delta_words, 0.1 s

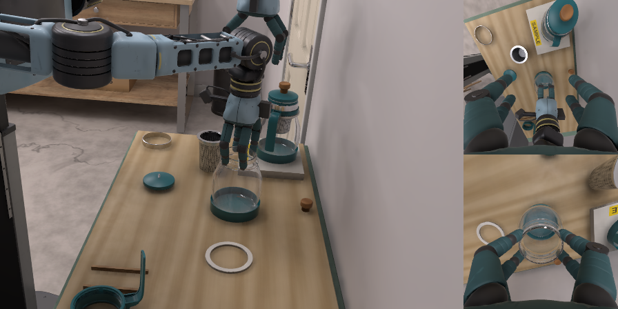R 52 479 937, 0 100 0, 31 0 95, 48, tips 19 -31 130, 19 33 131, -19 33 131, -19 -32 131. L 70 301 1063, 0 100 0, 96 0 -28, 85, tips 19 50 131, 19 -50 131, -19 -50 131, -19 51 131. Base. Camera 1474, 3 46 89, 100 -7 0

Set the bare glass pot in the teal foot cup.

R down 8 tipaway 0 close 15t499537485i502443463m502443463r502556465 L right 0 tipaway 0 open 1t500501499i500500500m500500500r500500500 B500500500
